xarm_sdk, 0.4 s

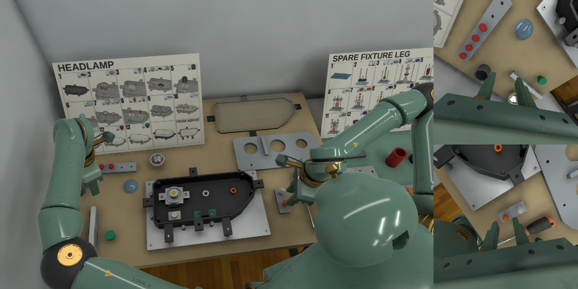R 372 -58 84, 10 15 -98, 86 -51 1, 30. L 595 452 96, -4 9 -99, -96 -27 2, 42. Base. Camera 89 314 902, 52 -24 -82, -37 -93 4
right.set_servo_cartesian([372.0, -58.4, 83.6, 179.6, -10.2, 59.7])
right.set_gripper_position(230)
left.set_servo_cartesian([594.9, 452.3, 95.9, 179.0, 5.9, -74.4])
left.set_gripper_position(324)
base.move(0.0, 0.0, 0.0)

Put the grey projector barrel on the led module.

right.set_servo_cartesian([372.0, -58.5, 83.6, 179.6, -10.3, 59.7])
left.set_servo_cartesian([636.6, 506.0, 82.0, 179.9, 10.2, -88.1])
